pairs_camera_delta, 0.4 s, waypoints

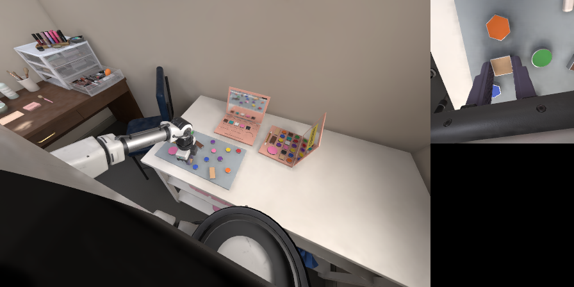R -124 80 699, 0 61 79, 27 -76 59, 26. Base. Camera 622, 0 -62 -78

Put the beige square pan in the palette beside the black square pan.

position x=+23 y=-37 z=-22 rotation rx=+0.1 ry=+0.6 rz=+0.8 grip=-5 | base forward=+0 left=+0 turn_left=+0.0
